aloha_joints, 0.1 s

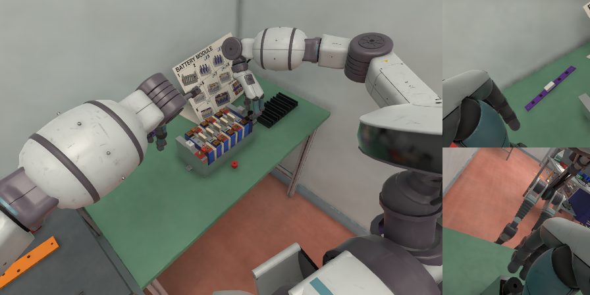R joints 121 28 -102 69 123 -108 -135, 754 -170 157, 0 0 -100, -100 6 0, 31, tips 21 32 153, 34 84 155, 9 84 155. L joints 146 63 -107 128 68 -86 87, 641 259 309, 1 0 -100, -93 -36 0, 11, tips 22 -36 153, 23 -81 155, 9 -54 93. Torso joints 436. Base. Camera 101 331 850, 58 -32 -75, -50 -87 -2
[2.549, 1.092, -1.866, 2.242, 1.194, -1.494, 1.510, 0.09, 0.022, -0.036, 0.153, 0.023, -0.081, 0.155, 0.009, -0.054, 0.093, 2.117, 0.491, -1.786, 1.196, 2.145, -1.893, -2.353, 0.26, 0.021, 0.032, 0.153, 0.034, 0.084, 0.155, 0.009, 0.084, 0.155, 0.436, 0.000, 0.000, 0.000]

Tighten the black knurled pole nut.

[2.549, 1.093, -1.866, 2.243, 1.194, -1.494, 1.511, 0.10, 0.022, -0.036, 0.154, 0.023, -0.080, 0.155, 0.009, -0.054, 0.093, 2.117, 0.489, -1.786, 1.193, 2.145, -1.895, -2.351, 0.25, 0.022, 0.033, 0.153, 0.034, 0.082, 0.155, 0.009, 0.083, 0.155, 0.436, 0.000, 0.000, 0.000]
